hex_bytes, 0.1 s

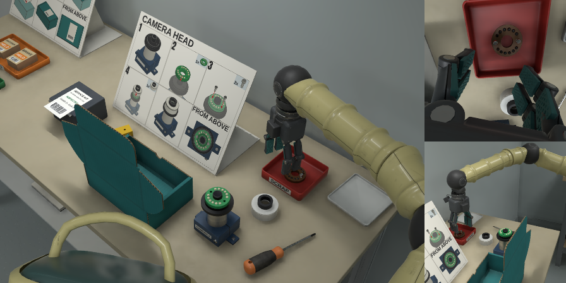R 184 967 936, 0 100 -1, 44 -1 -90, 70. Camera 1832, 0 70 72, 100 -1 0

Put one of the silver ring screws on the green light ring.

8237F284C7FE8047F65FC
